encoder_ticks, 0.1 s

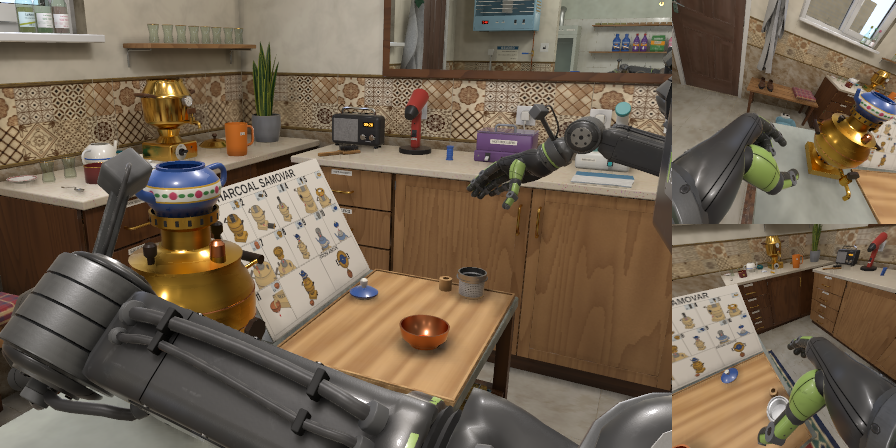R joints -47 43 58 117 62 -51 56, 332 -545 984, 53 36 -77, 56 -83 0, 96, tips 15 -22 117, 21 116 118, 3 116 120, -12 117 115, -28 114 95. L joints 44 56 -35 78 105 -49 20, 592 295 1035, 7 -81 -58, -100 -9 0, 24, tips 15 -20 124, 15 -74 125, 7 -44 74, -10 -40 66, -22 -39 59. Torso joints 461. Base. Camera 250 688 1279, 30 -91 -28, -95 -32 0
1514,2536,2706,3381,2753,1465,2681,96,15,-22,117,21,116,118,3,116,120,-12,117,115,-28,114,95,2551,2687,1653,2938,3242,1495,2271,24,15,-20,124,15,-74,125,7,-44,74,-10,-40,66,-22,-39,59,461,0,0,2048

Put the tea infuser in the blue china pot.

1530,2510,2646,3349,2727,1516,2648,96,15,-22,117,21,116,118,4,116,120,-12,117,115,-29,114,95,2552,2687,1653,2938,3242,1495,2271,24,15,-20,124,15,-74,125,7,-44,74,-10,-40,66,-22,-39,59,461,0,0,2048
